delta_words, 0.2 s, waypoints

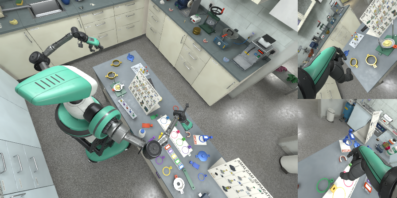R 419 1075 328, 10 99 14, 81 0 -58, 41, tips 15 8 125, 15 85 126, 6 44 75, -10 40 66, -21 39 60. L -354 896 902, -1 100 8, -96 1 -26, 18, tips 17 -24 106, 17 -70 107, 6 -44 74, -10 -40 66, -21 -39 59. Base. Camera 1214, 9 88 46, 99 -10 0

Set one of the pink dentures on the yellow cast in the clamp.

R right 44 down 62 near 43 tipaway 1 cw 31 tipright 2 open 1t500500500i500500500m500500500r500499500l500500500 L left 49 up 14 away 50 tipnear 4 ccw 15 tipright 1 open 1t500500500i499500501m500500500r500500500l500500500 B500499500
